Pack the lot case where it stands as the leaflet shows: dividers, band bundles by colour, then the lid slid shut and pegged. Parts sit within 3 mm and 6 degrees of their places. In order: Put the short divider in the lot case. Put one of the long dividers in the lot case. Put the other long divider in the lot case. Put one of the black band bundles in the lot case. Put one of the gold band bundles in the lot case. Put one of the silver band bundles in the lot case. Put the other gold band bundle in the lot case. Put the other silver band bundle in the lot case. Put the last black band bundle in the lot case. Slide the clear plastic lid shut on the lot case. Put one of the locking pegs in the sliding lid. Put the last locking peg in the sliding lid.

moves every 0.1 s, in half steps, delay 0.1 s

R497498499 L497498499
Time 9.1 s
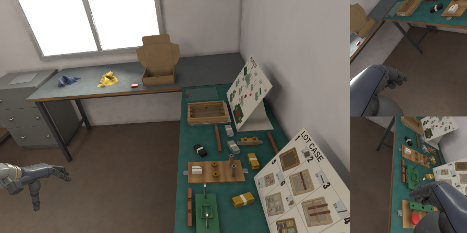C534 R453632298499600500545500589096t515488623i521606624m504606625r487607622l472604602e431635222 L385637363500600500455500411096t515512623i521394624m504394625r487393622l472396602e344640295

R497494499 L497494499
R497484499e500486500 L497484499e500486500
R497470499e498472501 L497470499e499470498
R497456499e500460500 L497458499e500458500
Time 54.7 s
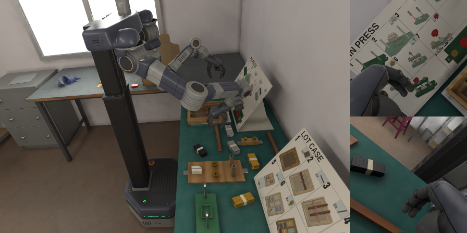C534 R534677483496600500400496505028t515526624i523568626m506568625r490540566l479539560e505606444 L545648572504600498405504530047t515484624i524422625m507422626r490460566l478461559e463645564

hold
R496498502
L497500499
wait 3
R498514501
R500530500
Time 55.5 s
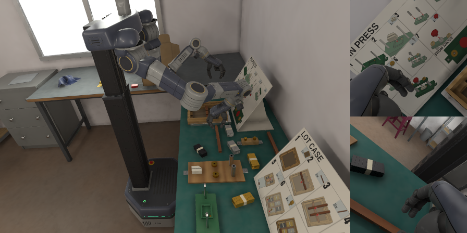C534 R534677483496600500400496505028t515526624i523568626m506568625r490540566l479539560e505607444 L545648572504600498405504530047t515484624i524422625m507422626r490460566l478461559e462645564

R498542501
R498548501
R498540501
R498528501
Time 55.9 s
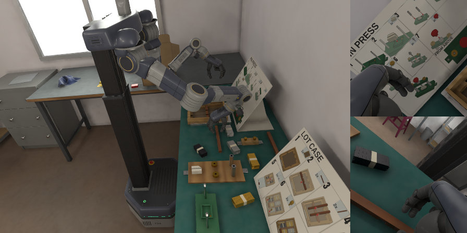C534 R535687484495600500400495505028t515526624i523568626m506568625r490540566l479539560e505610448 L545648572504600498405504530047t515484624i524422625m507422626r490460566l478461559e462645564

R498514501
hold
hold
Rt500506500i500494500m500495500 L498500501
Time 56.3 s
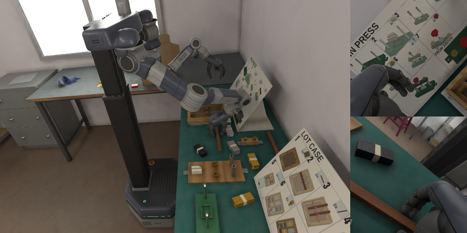C534 R535689484496600500400496505028t515526624i523568626m506568625r490540566l479539560e505611449 L545648572504600498405504530047t515484624i524422625m507422626r490460566l478461559e462645564

hold
Ri500493500m500495500
Rt500505500i500493500m500495500
Rt500505500i500493500m500495500
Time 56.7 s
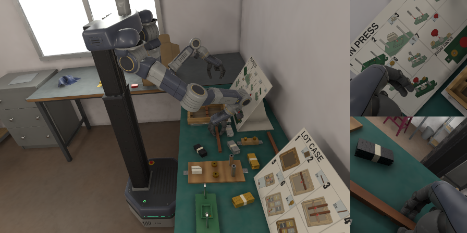C534 R535689484496600500400496505015t515531625i523560626m506562625r490540566l479539560e505611449 L545648572504600498405504530047t515484624i524422625m507422626r490460566l478461559e462645564

Rt500505500i500493499m500495500
Rt500501500i500498499m500495500
Rt500503499i500497499m500499500
Rt501508498i499495499m500498499r500500499l500500499
Rt501513497i499493498m499497498r500500497l500500497
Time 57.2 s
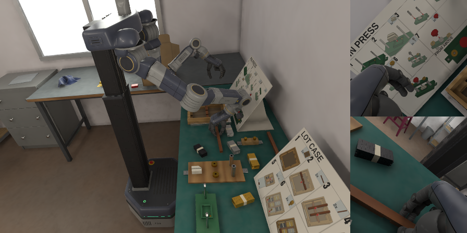C534 R535689484496600500400496505011t515532625i524558626m507558626r490540566l479539560e505611449 L545648572504600498405504530047t515484624i524422625m507422626r490460566l478461559e462645564

Rt502515495i498492497m499495497l501500497
Ri498492497r500500497
Rr500500497l501501498
Rt502513496l501501498
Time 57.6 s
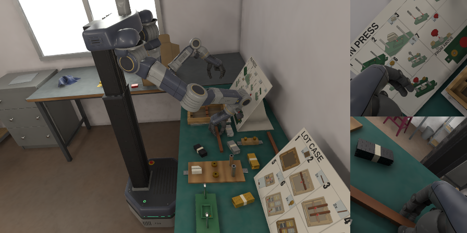C534 R535689484496600500400496505009t514533624i524557626m506558625r490540562l479540556e505611449 L545648572504600498405504530047t515484624i524422625m507422626r490460566l478461559e462645564

Rr500500497l500500498
Rl500500498
Rr500501497l500500498
R498484501
R498460501r500501498l500501498
R498442501502508499500e499478473
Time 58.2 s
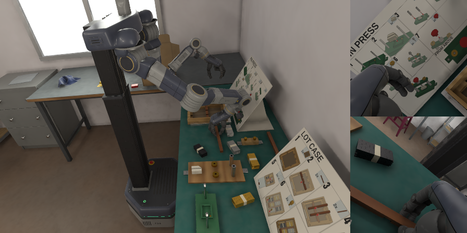C534 R535687484496600500400496505009t514533624i524557626m506558625r490541558l479540553e505610448 L545648572504600498405504530047t515484624i524422625m507422626r490460566l478461559e462645564

R498436501502524499500e492480464
R497440504503534501500r500501499l500501499e484488463
R499448510504536500500e483496468
R498456517504538498500e481502474
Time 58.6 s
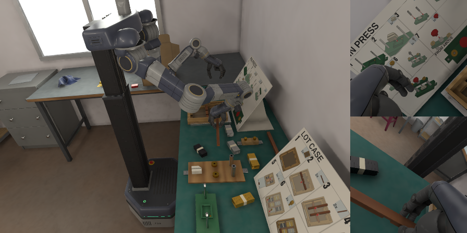C534 R535674484496600503403496523009t514533624i524557626m506558625r490542557l478542551e502607439 L545648572504600498405504530047t515484624i524422625m507422626r490460566l478461559e462645564

R496462527504538498500e482506480
R497470536504536500500e486508487
R497478545504536498500e487512493
R498486551504538498500e485516497
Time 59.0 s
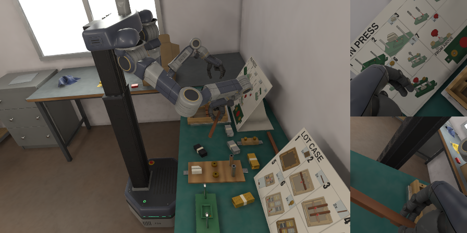C534 R535667491499600506413496549009t514533624i524557626m506558625r490542556l478542551e498609436 L545648572504600498405504530047t515484624i524422625m507422626r490460566l478461559e462645564

R497494558504538498500e487518500
R496498564504536498500
R497498565504536495500
R497498565504536495500
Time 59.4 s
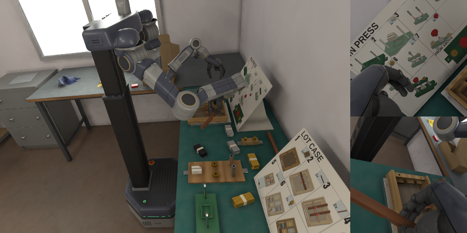C534 R534666504502600508430496571009t514533624i524557626m506558625r490542556l478542551e495614436 L545648572504600498405504530047t515484624i524422625m507422626r490460566l478461559e462645564

R498498563503536496500
R498498563503538496500
R497500565503538496500e491516509
R497500565503536496500e496512509
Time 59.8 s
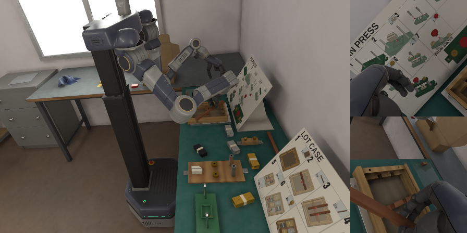C534 R534665518507599508453496588009t514533624i524557626m506558625r490542556l478542551e493618438 L545648572504600498405504530047t515484624i524422625m507422626r490460566l478461559e462645564

R497498565502536495500
R496498564502538495500
R496500564502538495500
R496508555500536496500
